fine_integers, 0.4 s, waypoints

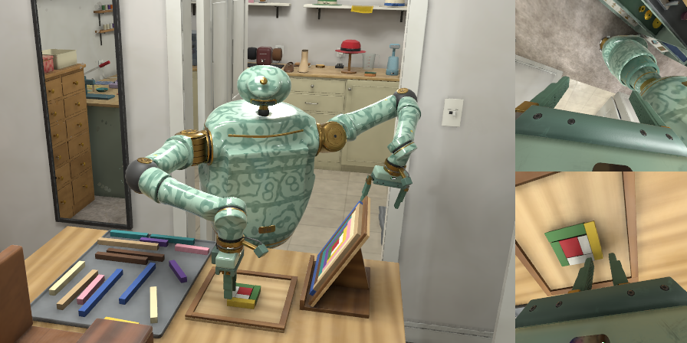R 561 -242 55, -1 0 -100, 87 -49 -1, 28. L 259 362 111, -22 -15 -96, -21 -96 20, 110. Base. Camera 1736 -571 806, -89 30 -33, 31 95 2
56071,-24197,5504,-27124,-15797,152,2845,25922,36155,11079,29310,-3484,-3086,11000,0,0,0

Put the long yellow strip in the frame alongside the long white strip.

56718,-40646,6688,-27448,-15265,42,2845,25911,36115,11098,29316,-3483,-3085,11000,-2,3,-2
